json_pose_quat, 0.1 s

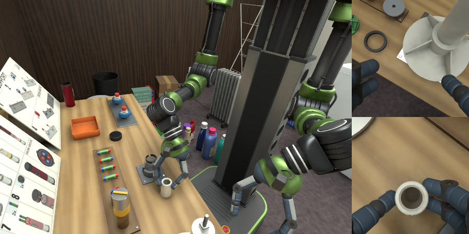R 522 25 56, 42 24 -88, 50 -86 0, 27, tips 0 -22 145, 12 22 146, -12 22 147. L 511 290 169, 52 8 -85, 16 -99 0, 69, tips 0 44 146, 12 -43 147, -12 -43 147. Base. Camera 826 335 573, -61 -60 -52, -74 67 8
{"right": {"position": [0.522, 0.025, 0.056], "rotation": [0.065, -0.935, -0.252, -0.241], "gripper": 0.027, "thumb": [0.000, -0.022, 0.145], "index": [0.012, 0.022, 0.146], "middle": [-0.012, 0.022, 0.147]}, "left": {"position": [0.511, 0.290, 0.169], "rotation": [0.022, -0.959, -0.076, -0.274], "gripper": 0.069, "thumb": [0.000, 0.044, 0.146], "index": [0.012, -0.043, 0.147], "middle": [-0.012, -0.043, 0.147]}, "base": [0.000, 0.000, 0.000]}

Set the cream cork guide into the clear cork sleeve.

{"right": {"position": [0.525, 0.013, 0.097], "rotation": [0.062, -0.938, -0.240, -0.241], "gripper": 0.012, "thumb": [0.000, -0.010, 0.142], "index": [0.012, 0.012, 0.143], "middle": [-0.012, 0.013, 0.144]}, "left": {"position": [0.510, 0.290, 0.169], "gripper": 0.070}}
